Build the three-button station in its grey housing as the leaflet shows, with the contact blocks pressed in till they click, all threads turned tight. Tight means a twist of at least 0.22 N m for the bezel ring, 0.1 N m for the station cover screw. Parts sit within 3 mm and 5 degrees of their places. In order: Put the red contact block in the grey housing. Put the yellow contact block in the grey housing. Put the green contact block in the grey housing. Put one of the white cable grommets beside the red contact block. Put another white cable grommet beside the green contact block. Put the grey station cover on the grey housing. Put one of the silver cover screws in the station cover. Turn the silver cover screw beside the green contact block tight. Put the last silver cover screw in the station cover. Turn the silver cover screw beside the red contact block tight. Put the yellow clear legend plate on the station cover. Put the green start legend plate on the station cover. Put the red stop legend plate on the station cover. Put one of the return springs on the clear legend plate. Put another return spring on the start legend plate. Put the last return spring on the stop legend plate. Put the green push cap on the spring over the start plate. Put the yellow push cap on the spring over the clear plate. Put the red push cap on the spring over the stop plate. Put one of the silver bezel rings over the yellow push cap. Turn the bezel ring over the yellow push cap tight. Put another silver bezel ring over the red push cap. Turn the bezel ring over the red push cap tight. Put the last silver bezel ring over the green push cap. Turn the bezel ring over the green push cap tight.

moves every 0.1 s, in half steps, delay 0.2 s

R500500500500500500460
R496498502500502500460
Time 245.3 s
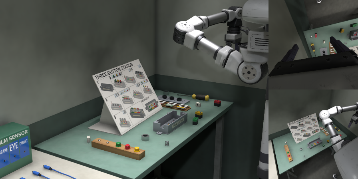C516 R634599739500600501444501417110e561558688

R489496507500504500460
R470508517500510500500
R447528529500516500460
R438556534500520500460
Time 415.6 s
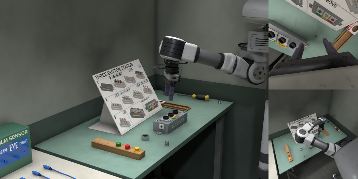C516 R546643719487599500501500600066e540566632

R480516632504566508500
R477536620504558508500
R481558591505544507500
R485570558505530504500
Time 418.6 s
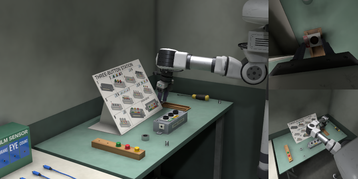C516 R541663754483598512557500582055e541583660

R517414470500478500500
R530410439500458500500
R541428409500438500500
R546458384498422499500
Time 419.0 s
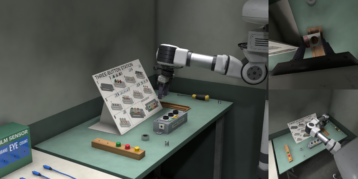C516 R543650750481598510548500588055e541573654

R543484372498414499500e500464429
R537498366498412499500e501474422
R528500364498412499500e504476414
R520502362497412500500e505490405
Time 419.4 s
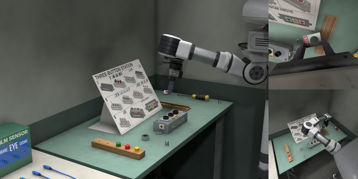C516 R552642726479598500495499600055e541564639

R511502363497412500500e502516392
R505504373498418499500
R498508391498430499500
R496522424498452499500
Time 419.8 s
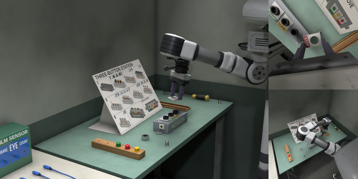C516 R555642699483598488439499579055e542565618

R498536456500472500500
R500536482500488500500
R500526494
R500514500
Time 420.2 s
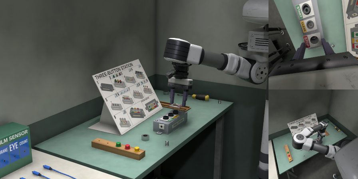C516 R555647685488598483418499557055e544566610

hold
hold
hold
hold
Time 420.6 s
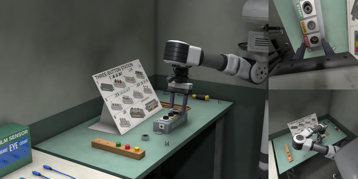C516 R555650685488598483418500557055e544567610

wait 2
R500502500500498500500
R500504500
R500506500
hold
R500504500
R500504500
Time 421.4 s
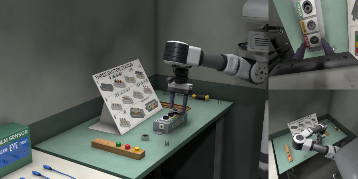C516 R555651685488598483417500556055e544567610

R500504500
R500504500
hold
hold
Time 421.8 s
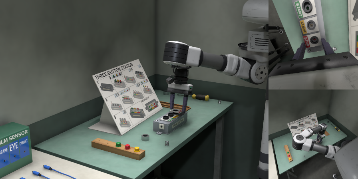C516 R555651685488598483417500556055e543568610

hold
R500508500
R502514501
R500516503
R499512502500500500510
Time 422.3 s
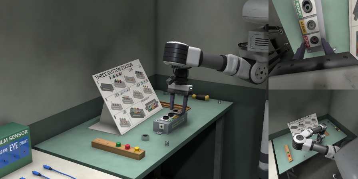C516 R555653685488598483417500556055e543569611

R500506500500500500507
hold
hold
hold
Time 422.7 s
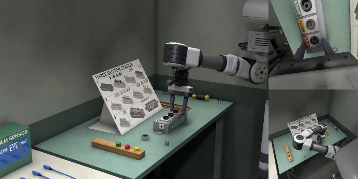C516 R555654685488598483417500556065e543569611

hold
hold
hold
R500500500500500500489
hold
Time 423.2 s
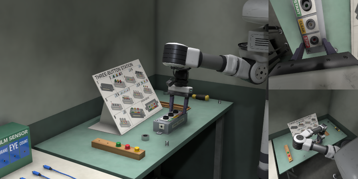C516 R555654685488598483417499556062e543569611

hold
hold
R498500499500500500495
hold
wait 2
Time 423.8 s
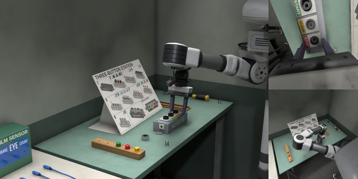C516 R555654685488598483417499556055e543569611

R500500500495500503500
R500500500490500505500
hold
R500502500496500502500
R500504500
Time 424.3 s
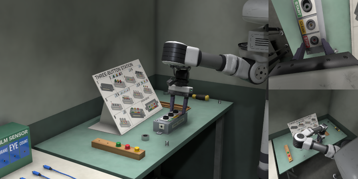C516 R555654685486597479417500556055e542568615

R500504500500500500510
R500504500500500500507
hold
hold
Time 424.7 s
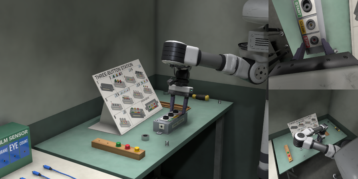C516 R555654685485597479417499556055e542568615

hold
hold
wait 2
R500490500
R498478506501500498472
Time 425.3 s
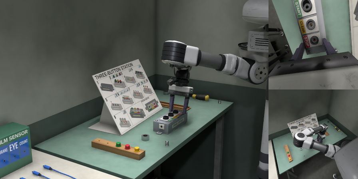C516 R555654685485596479417499556062e542568615

R490468528508500494500
R479470556513500490500
R469484589520500486500
R464504608525500482500e482550534
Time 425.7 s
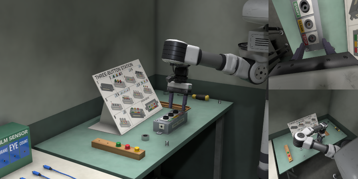C516 R553649690488598483417500556045e542567615

R467530598524500484500e481562531
R473550572517500489500e484564528
R486552538510500495500e490546521
R496538515
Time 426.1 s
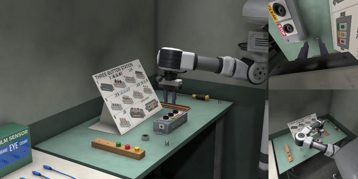C516 R546653709499600498417500556034e539578622

R500520503
hold
hold
hold
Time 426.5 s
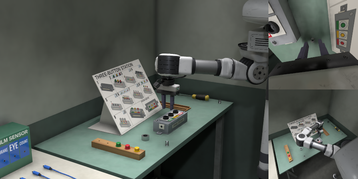C516 R546659711500600500417500556034e538581623

hold
R503508500
R504518501501502498500
R504524501
R503524500500500500500
R501518498
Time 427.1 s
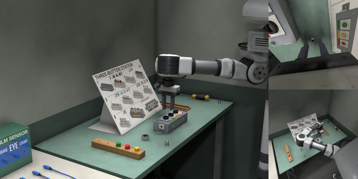C516 R546661711500600500418500557034e538583623

R500512500
hold
hold
hold
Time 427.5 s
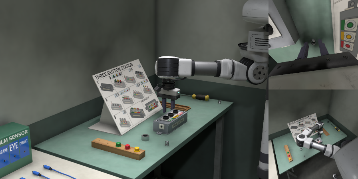C516 R546664711500600500417500556034e538584624

R500500500500500500478
hold
hold
hold
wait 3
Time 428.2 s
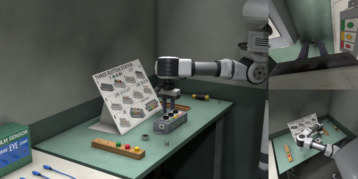C516 R546664711500600500417500556017e538584624

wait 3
R500488500
R500472497
R499440486
R499414467
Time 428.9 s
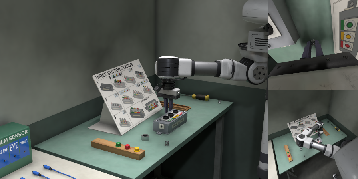C516 R546660711500600500417500556015e538583623

R499410436
R498428407
R498458385
R498484378e550494372
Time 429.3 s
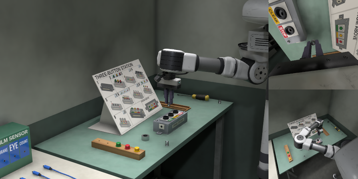C516 R546645699500600500417499556015e542573610

R498498391
R499504415
R499508449
R501516474
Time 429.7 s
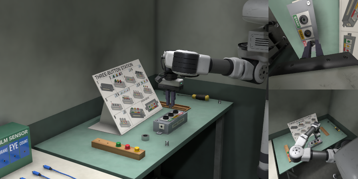C516 R546643677500600500417499556015e552572588

R499518492500500500500
R500516497
R500508500
hold
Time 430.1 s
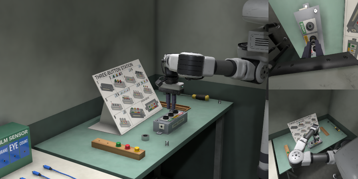C516 R546647674500600500417500556015e554574585

hold
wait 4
R500502500
R500504500
R500506500
